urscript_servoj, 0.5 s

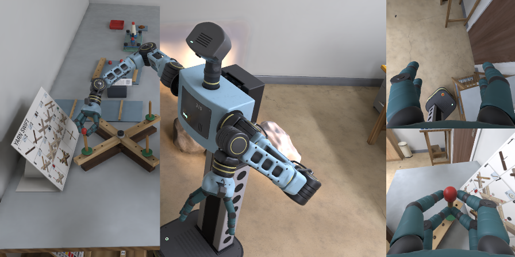R joints 110 103 -127 115 -49 36 -157, 454 -319 197, 56 63 -53, 75 -66 1, 18, tips 19 -17 131, 19 17 131, -19 6 130, -19 -6 130. L joints 136 91 -94 114 -97 110 -23, 402 470 436, 42 24 -88, 73 -67 16, 112, tips 19 66 131, 19 -66 131, -19 -66 131, -19 66 131. Torso joints 753. Base. Camera 810 906 1196, -48 -63 -61, -83 56 7
servoj([1.9209, 1.8037, -2.2146, 2.0154, -0.8533, 0.6206, -2.7422]) # right
rq_move(214) # right
set_thumb([0.019, -0.017, 0.131]) # right
set_index([0.019, 0.017, 0.131]) # right
set_middle([-0.019, 0.006, 0.130]) # right
set_ring([-0.019, -0.006, 0.130]) # right
servoj([2.3668, 1.5811, -1.6477, 1.9848, -1.6981, 1.9148, -0.4078]) # left
rq_move(0) # left
set_thumb([0.019, 0.066, 0.131]) # left
set_index([0.019, -0.066, 0.131]) # left
set_middle([-0.019, -0.066, 0.131]) # left
set_ring([-0.019, 0.066, 0.131]) # left
set_torso([0.753])
set_base([0.000, 0.000, 0.0000])

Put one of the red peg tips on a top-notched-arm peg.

servoj([1.9205, 1.7907, -2.2365, 2.0049, -0.8336, 0.6035, -2.7691]) # right
rq_move(248) # right
set_thumb([0.019, -0.012, 0.130]) # right
set_index([0.019, 0.008, 0.127]) # right
set_middle([-0.019, 0.000, 0.128]) # right
set_ring([-0.019, 0.000, 0.128]) # right
set_base([0.000, 0.000, 0.0001])
